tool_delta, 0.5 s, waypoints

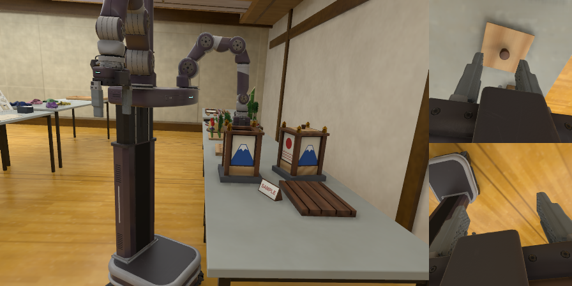R -291 94 772, 0 100 0, -45 0 -89, 94. L 159 292 1459, 0 100 0, -100 0 -6, 46. Base. Camera 443, 1 22 98, 100 -5 0

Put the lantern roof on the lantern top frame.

R500499500 L445516587501499499500
